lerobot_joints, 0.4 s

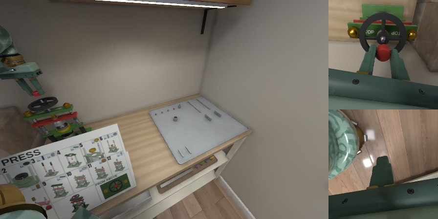R joints -4 11 -26 35 -4 -15 -3, 151 -289 466, 19 -5 -98, 66 -73 17, 0. L joints 123 76 -96 42 132 -140 54, 352 721 1180, -1 0 -100, -59 81 1, 27. Torso joints 376. Base. Head 20 38. Camera 134 30 1425, 74 27 -61, 34 -94 0
{"right_j1.pos": -4.3, "right_j2.pos": 11.4, "right_j3.pos": -26.2, "right_j4.pos": 35.2, "right_j5.pos": -4.4, "right_j6.pos": -15.0, "right_j7.pos": -2.7, "right_grip.pos": 0, "left_j1.pos": 122.8, "left_j2.pos": 75.6, "left_j3.pos": -96.3, "left_j4.pos": 42.1, "left_j5.pos": 132.5, "left_j6.pos": -140.2, "left_j7.pos": 54.2, "left_grip.pos": 25, "t1.pos": 375.5, "forward.pos": 0.0, "left.pos": 0.0, "turn_left.pos": 0.0, "pan.pos": 20.0, "tilt.pos": 37.9}

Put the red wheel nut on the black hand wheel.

{"right_j1.pos": -4.3, "right_j2.pos": 11.4, "right_j3.pos": -26.2, "right_j4.pos": 35.1, "right_j5.pos": -4.3, "right_j6.pos": -15.0, "right_j7.pos": -2.8, "right_grip.pos": 0, "left_j1.pos": 121.9, "left_j2.pos": 79.9, "left_j3.pos": -96.6, "left_j4.pos": 49.5, "left_j5.pos": 133.6, "left_j6.pos": -139.2, "left_j7.pos": 57.1, "left_grip.pos": 22, "t1.pos": 375.5, "forward.pos": 0.1, "left.pos": -0.1, "turn_left.pos": 0.0, "pan.pos": 19.9, "tilt.pos": 37.9}
